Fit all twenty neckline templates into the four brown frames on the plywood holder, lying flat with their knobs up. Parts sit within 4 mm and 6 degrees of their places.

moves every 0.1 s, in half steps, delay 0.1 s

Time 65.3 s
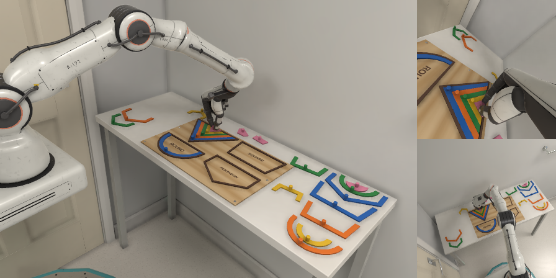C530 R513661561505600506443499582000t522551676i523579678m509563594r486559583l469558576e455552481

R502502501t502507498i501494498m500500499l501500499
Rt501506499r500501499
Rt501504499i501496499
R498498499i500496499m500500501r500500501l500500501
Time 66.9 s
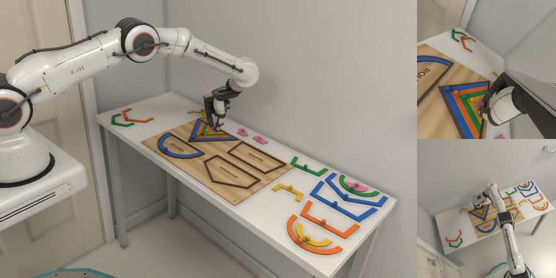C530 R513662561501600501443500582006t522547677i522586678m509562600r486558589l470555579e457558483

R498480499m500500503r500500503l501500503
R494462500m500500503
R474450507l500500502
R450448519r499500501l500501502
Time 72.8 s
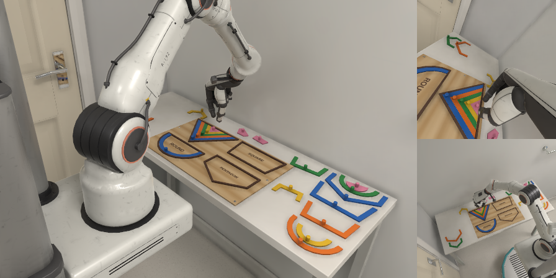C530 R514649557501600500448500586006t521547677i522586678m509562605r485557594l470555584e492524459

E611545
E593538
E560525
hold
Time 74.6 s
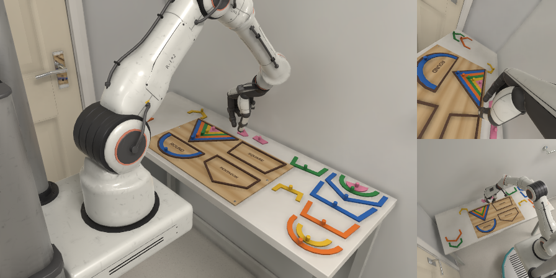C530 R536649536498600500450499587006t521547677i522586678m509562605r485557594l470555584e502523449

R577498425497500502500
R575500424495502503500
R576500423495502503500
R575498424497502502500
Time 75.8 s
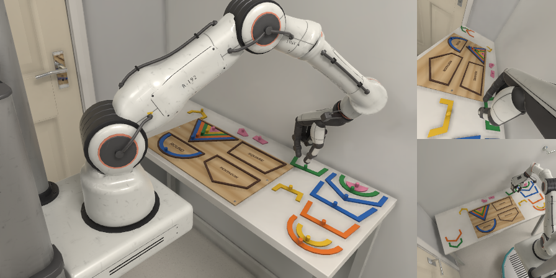C530 R585649488492600496453499588006t521547677i522586678m509562605r485557594l470555584e527535430

R572500428497502502500
R574508427497502502500
R567516431497502502500
R558524443
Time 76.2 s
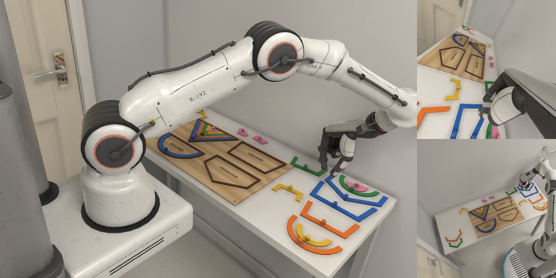C530 R602650472489599495454499589006t521547677i522586678m509562605r485557594l470555584e536547423

R543526457498500501500
R526528473
R511524488
R503514498
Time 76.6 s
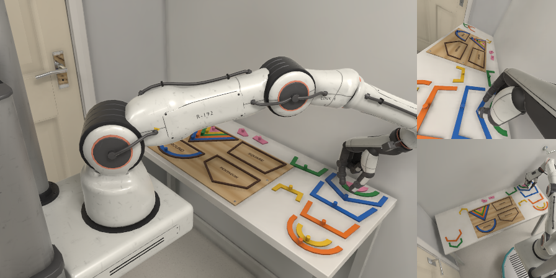C530 R612655462487599495455499589006t521547677i522586678m509562605r485557594l470555584e543563419

hold
hold
hold
hold
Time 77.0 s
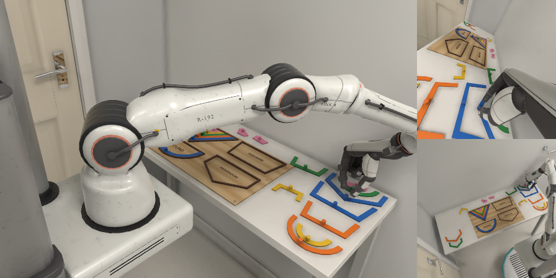C530 R613657461488599494455500589006t521547677i522586678m509562605r485557594l470555584e543565419

hold
R494498502
hold
hold
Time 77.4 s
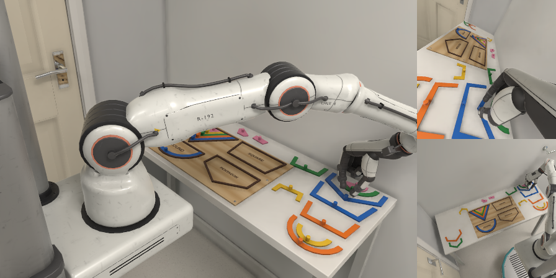C530 R612658462488599494455500589006t521547677i522586678m509562605r485557594l470555584e543564419

hold
R499512498
R501524497
R501526497
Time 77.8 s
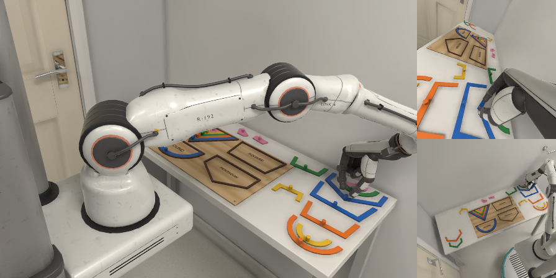C530 R613659462488599494455500589006t521547677i522586678m509562605r485557594l470555584e543565419

R500516500
R497506499
R497502499
hold
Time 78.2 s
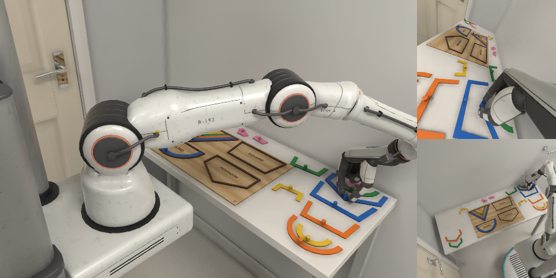C530 R613663462488599494455500589006t521547677i522586678m509562605r485557594l470555584e544568419

hold
Rt500504500i500497500
Rt500506500i501495500
Rt500506500i501494500
Rt500505500i501494500
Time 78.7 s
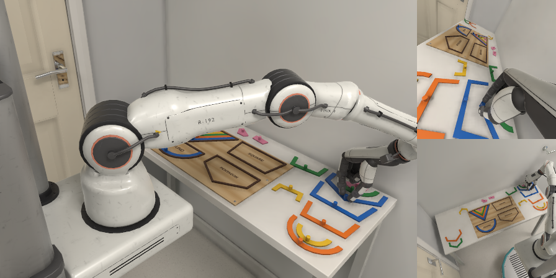C530 R613663462488599494455500589000t521551677i523582678m509562605r485557594l470555584e544568419

Rt500502499i500498499
Rt500505498i500495498m500500499r500500498l500500499
Rt501509497i501492497m500499495r500500496l501500496
Rt501510497i502490497r500500496l501501496
R497496499m500500495r500500496l501501496
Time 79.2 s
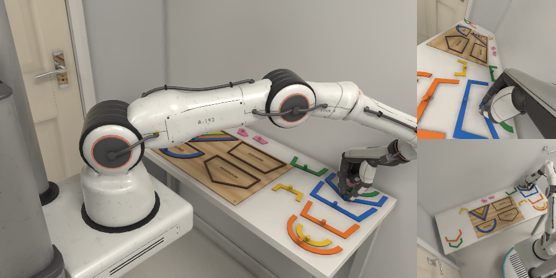C530 R613663462488599494455500589000t521553677i523581678m509562604r486557592l470555583e544568419

R497480499t501510497m500500495r500500496l501501496
R494462502r500501496
R474452505500502500500m500500496r500501496l500501497
R452452508502502499500m500500496r500501496l500501497
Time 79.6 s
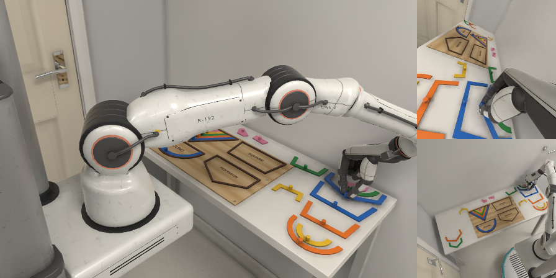C530 R613659462488599494455500589000t522553676i523580678m509562597r486557587l470557577e543565419

R436460511
R421474514502502499500m500500496r500501496l500501497
R407488516502502499500
R398492517503500498500m500501497r500502498l500501498
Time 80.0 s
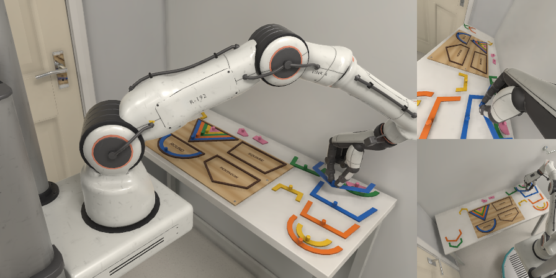C530 R600652464489599495456499590000t522553676i523580678m509562593r486558582l469558574e535543419

R391496520503500498500
R386498520504502499500m500502498r499502499
R386498520504502499500
R388498519504502499500
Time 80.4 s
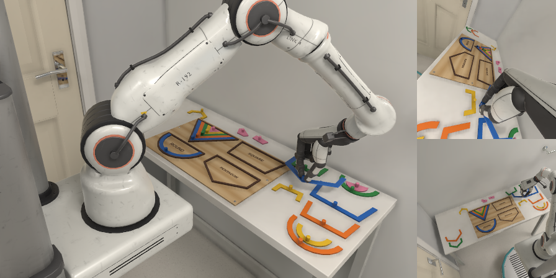C530 R577651468492600498457499590000t522553676i523580678m509563590r486560580l469559572e522525420

R388498519
R390498518503502501500
R388498519504502499500
R391498520
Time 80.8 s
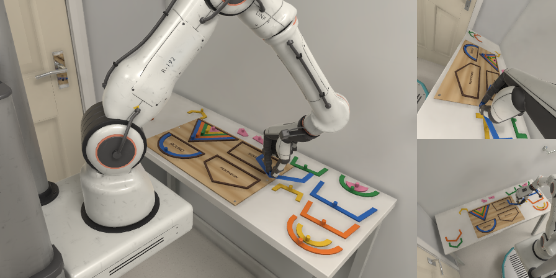C530 R553651473493600500459497591000t522553676i523580678m509564589r485561580l469559572e508513420

R388500519504500499500
R390502518504502499500
R394508517504502499500
R412518515504502499500
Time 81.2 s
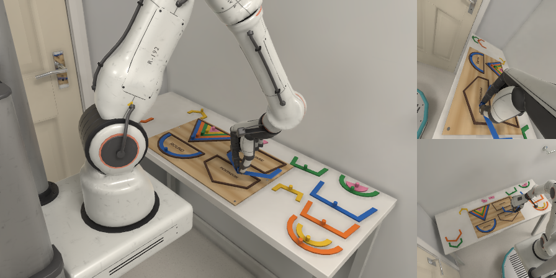C530 R528651477495600502460496591000t522553676i523580678m509564589r485561580l469559572e494505420

R436526511
R466530506503500501500
R491528501
R500516500
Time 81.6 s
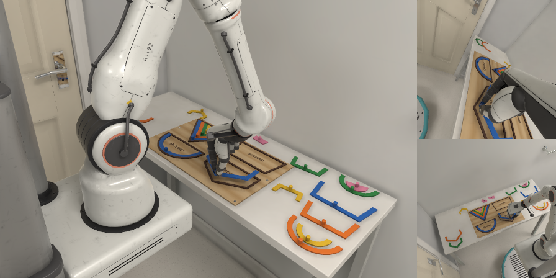C530 R514657479497600503460496592000t522553676i523580678m509564589r485561580l469559572e491504422

R502504499
hold
hold
R500500500
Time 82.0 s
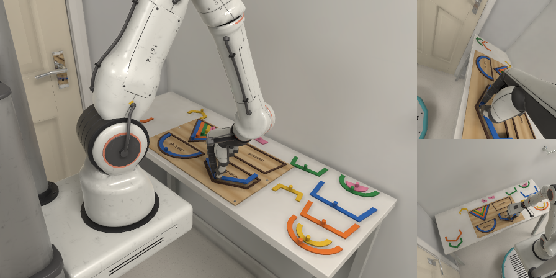C530 R514659479496600504460495592000t522553676i523580678m509564589r485561580l469559572e493505423

hold
hold
R501500497500502500500
R501504497
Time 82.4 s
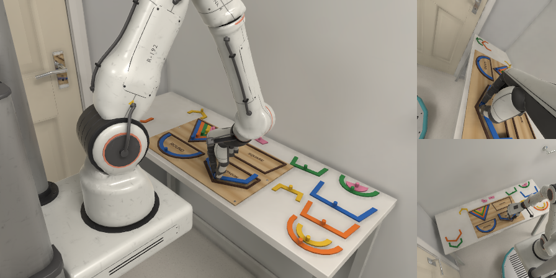C530 R514659480496600504460495592000t522553676i523580678m509564589r485561580l469559572e493506423

R499506498500502500500
R499506498
R498504497
R497500495498500501500
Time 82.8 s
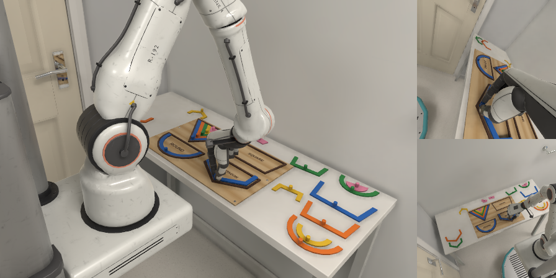C530 R514661479496600504462495592000t522553676i523580678m509564589r485561580l469559572e494506424

R498500497495500503500
R502500499493500507500
R503502501493500507500
R501502502494500506500
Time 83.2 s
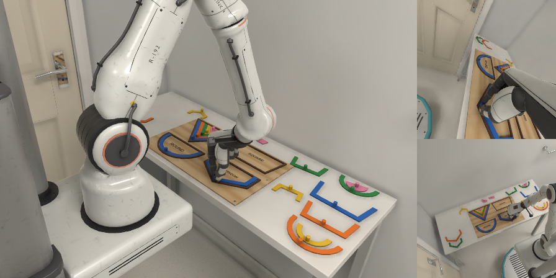C530 R514661479492600500462497592000t521553676i523580678m509564589r485561580l469559572e495507425

hold
hold
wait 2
Rt502510497
R501500497
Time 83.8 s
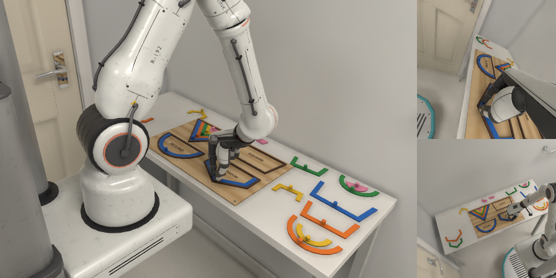C530 R514661479490600498462498592000t521553676i523580678m509564589r485561580l469559572e496507426

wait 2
Rt502509498
Rt501504499i500495499
R500498500t500499500i500501500
hold
Rt500499500i500502500
Rt500498500i500502500
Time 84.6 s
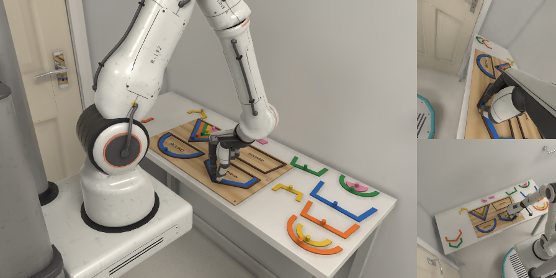C530 R514661479490600498462498592000t522552677i523582679m509564589r485561580l469559572e496507426

R499498498t500497500i499503500
Rt500496500i499503500
Rm500498504r500498503l501498503
Rm500499506r501496505l500498504
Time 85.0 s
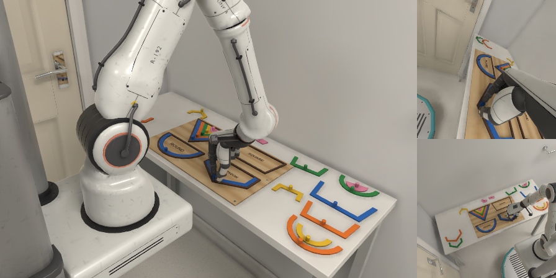C530 R514661479490600498462498592005t521548677i523585679m509564589r485561580l469559572e496507425

Rm500499511r501498509l500498508
R499488498m500499509r501500506
R501474497m500501505r500500503l501500503
R513466484499498503500m500500503r499500503l501500502
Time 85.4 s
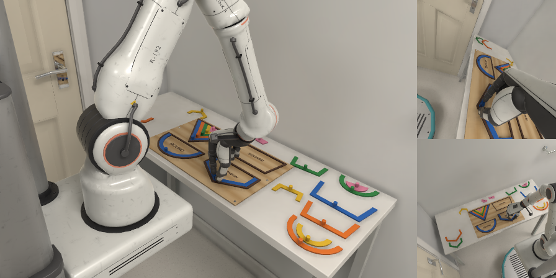C530 R514659479490600498462498592005t521547677i522586679m509562601r487558589l469556580e495507425

R533470459497498507500m499500503l501500502
R553478439496496508500r500500503l500500502
R564490426494496509500m500500503r500500503l500500502
R567498424493496512500r500499502
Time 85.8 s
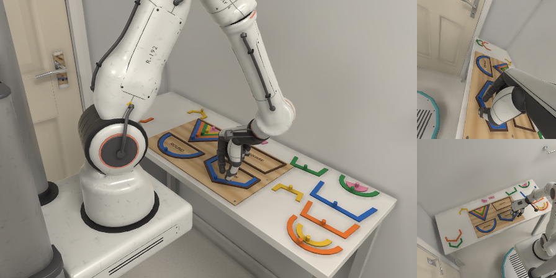C530 R522654469487599497460498592005t521547677i522586679m509562604r486558592l469556582e495506420

R568500421492496510500l501499501
R568502421492494510500l501499501
R568502421492494510500
R568502421492496510500
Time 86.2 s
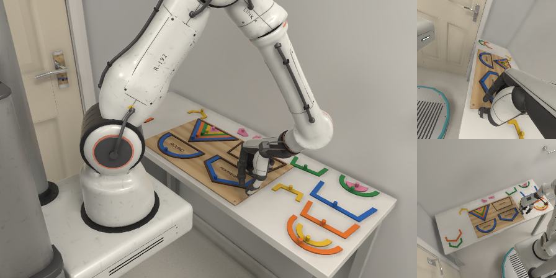C530 R536653453479597493457497590005t521547677i522586679m509562606r486557594l470555584e505510415

R568502421491496508500
R568502421489494509500
R568502421489494509500
R566502423491494508500
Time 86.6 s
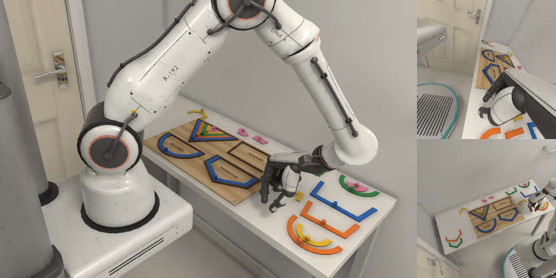C530 R551654436472595488455498589005t521547677i522586679m509562606r486557594l470555584e516518409

R565504424492494510500
R559508430491496508500
R548514442493496507500
R534518461
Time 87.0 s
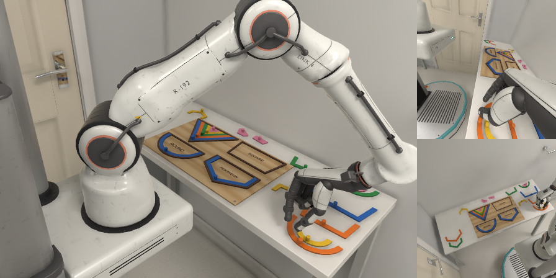C530 R564655420466593483452499588005t521547677i522586679m509562606r486557594l470555584e527528404

R519520478497498502500
R507516488496498501500
R501508497
hold
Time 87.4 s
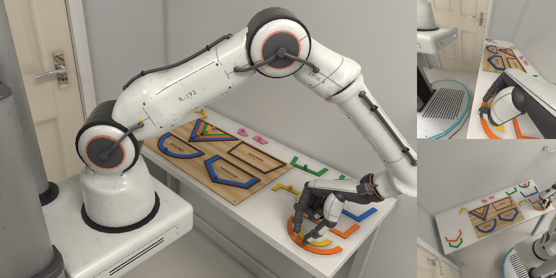C530 R568658416464591480451500587005t521547677i522586679m509562606r486557594l470555584e532535402

hold
hold
hold
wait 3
R497508499
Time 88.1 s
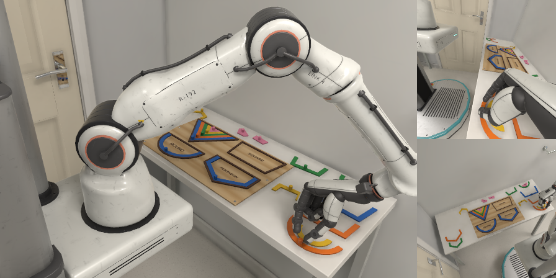C530 R568658416465591480451500587005t521547677i522586679m509562606r486557594l470555584e532535402

R496516501
R496518501
R498514501
R500508500
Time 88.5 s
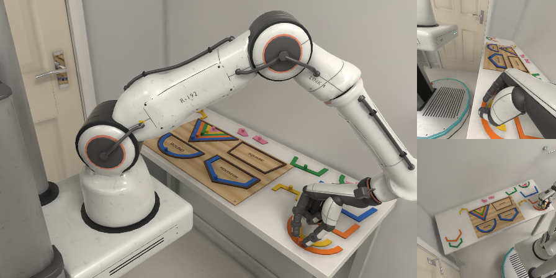C530 R568662416465591480451500587005t521547677i522586679m509562606r486557594l470555584e533537402

R497502499
hold
hold
Rt500503500i500496500
Rt500505500i501494500
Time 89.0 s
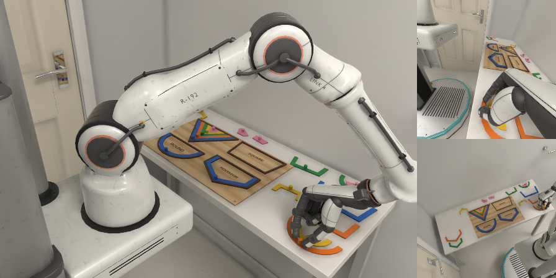C530 R568663416465591480451500587005t522547677i522586679m509562606r486557594l470555584e533537402

R498500501i501493500
Rt500505500i501493500
Rt499502499i500496498
Rt500505498i501494497m500500497r500501498l500500498
